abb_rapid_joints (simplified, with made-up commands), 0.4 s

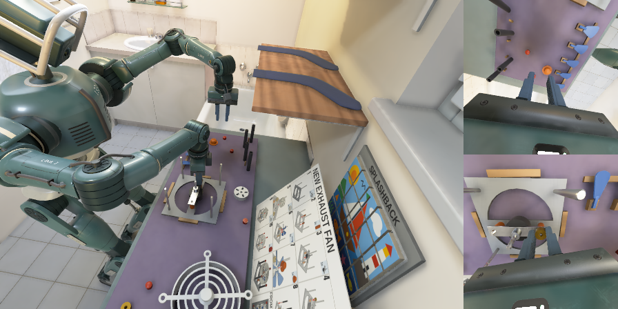R joints 99 13 -102 86 -81 81 -122, 467 -7 69, 0 0 -100, -23 97 0, 21. L joints 120 40 -113 88 -68 89 -42, 504 228 189, 0 1 -100, -99 -10 0, 26. Torso joints 327. Base. Camera 622 -532 675, -6 75 -66, 99 15 7
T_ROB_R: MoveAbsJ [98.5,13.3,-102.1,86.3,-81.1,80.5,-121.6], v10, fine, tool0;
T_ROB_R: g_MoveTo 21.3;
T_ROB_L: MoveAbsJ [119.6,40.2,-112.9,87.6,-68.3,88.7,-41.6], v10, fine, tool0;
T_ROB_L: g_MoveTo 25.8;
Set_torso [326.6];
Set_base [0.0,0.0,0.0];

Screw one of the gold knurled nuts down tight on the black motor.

T_ROB_R: MoveAbsJ [99.3,13.2,-103.2,86.0,-79.7,79.6,-120.7], v20, fine, tool0;
T_ROB_R: g_MoveTo 31.3;
